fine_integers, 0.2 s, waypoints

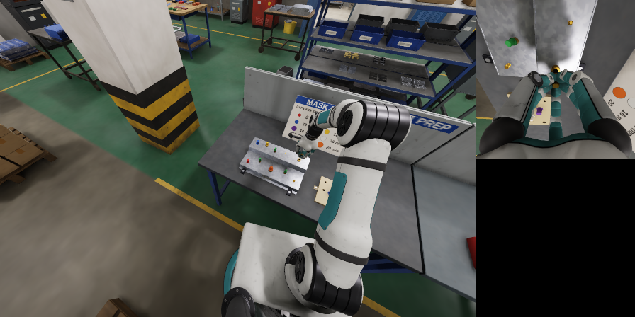R 652 -21 131, 0 0 -100, 44 -90 0, 8, tips 0 -11 148, 12 -3 147, 7 10 147, -7 10 148, -11 -3 147. Base. Camera 15 204 866, 57 14 -81, 24 -97 0
65203,-2144,13085,30585,7176,-37,781,0,-1107,14757,1156,-349,14663,730,1004,14741,-688,1009,14782,-1137,-348,14698,0,0,0

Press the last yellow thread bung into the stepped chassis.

65155,-2162,13102,30581,7179,-29,0,0,-356,14393,437,-168,14288,65,176,14176,-133,165,14254,-285,-65,14229,3,-1,-1
